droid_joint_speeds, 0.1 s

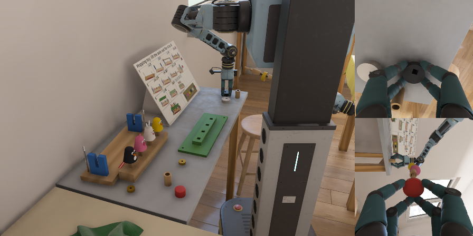R joints 29 65 -117 94 43 82 -18, 239 -182 90, 51 83 23, -17 -17 97, 28, tips 19 -23 130, 19 21 130, -19 5 130, -19 -4 131. L joints 84 38 -122 97 -102 56 59, 433 174 15, 0 0 -100, 99 -10 0, 23, tips 19 19 130, 19 -20 131, -19 -21 130, -19 21 131. Torso joints 725. Base. Camera -1001 363 631, 88 4 -47, 3 -100 -3

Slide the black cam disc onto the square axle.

[-0.02, -0.04, 0.00, -0.05, 0.01, 0.02, 0.00, 0.89, 0.000, 0.000, 0.000, 0.000, 0.000, 0.000, 0.000, 0.000, 0.000, 0.000, 0.000, 0.000, 0.14, 0.05, -0.01, 0.13, 0.06, 0.06, 0.01, 0.94, 0.000, 0.000, 0.000, 0.000, 0.000, 0.000, 0.000, 0.000, 0.000, 0.000, 0.000, 0.000, 0.010, 0.000, 0.000, 0.00]
